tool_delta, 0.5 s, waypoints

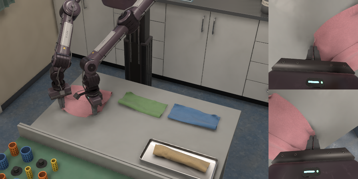R -401 1215 1406, -1 100 -2, -88 -2 -47, 2. L -222 1215 1351, -1 100 -2, -47 1 88, 3. Base. Camera 2069, -1 62 78, 100 1 0

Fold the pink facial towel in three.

R492492473496504477501 L492507473504502523501 B500500500
